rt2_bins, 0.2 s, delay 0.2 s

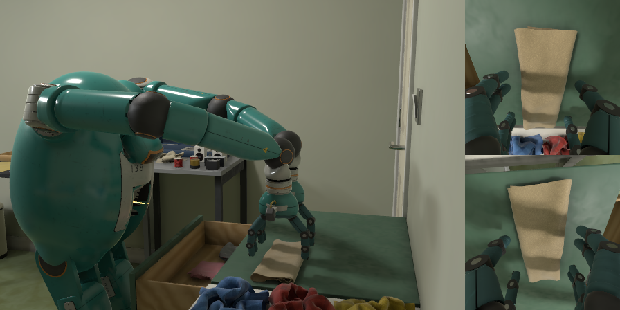R 557 -153 869, -1 8 -100, -100 0 1, 105, tips 0 -62 146, 12 61 147, -12 60 147. L 558 -59 868, 1 -6 -100, 100 0 1, 106, tips 0 62 146, 12 -61 146, -12 -61 146. Base. Camera 770 -1284 1299, -27 95 -17, 96 27 -1

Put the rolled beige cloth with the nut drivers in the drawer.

0 128 128 121 126 131 128 42 128 128 128 128 128 128 128 128 128 129 129 121 128 128 128 40 128 128 128 128 128 128 128 128 128 128 128 128
